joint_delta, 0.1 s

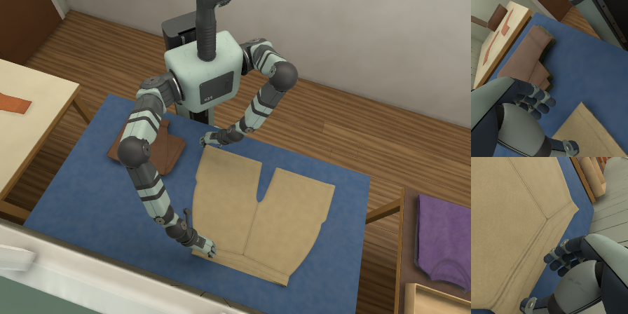R joints 118 33 7 83 -12 -12 -70, 593 -310 57, 9 -10 -99, 75 66 0, 50, tips 12 8 104, 18 71 105, 3 71 105, -10 71 102. L joints 127 -12 38 121 -14 -17 -99, 224 -72 78, -1 -1 -100, 74 68 -1, 50, tips 12 -8 105, 18 -70 106, 4 -71 105, -10 -71 102. Torso joints 722. Base. Camera 724 -344 1175, -33 27 -91, 51 86 7

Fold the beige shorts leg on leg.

R474501505489491510495499t500500500i500500500m500500500r500500500 L434493497476537522465501t500501500i500500500m500499500r500500500 B500500500
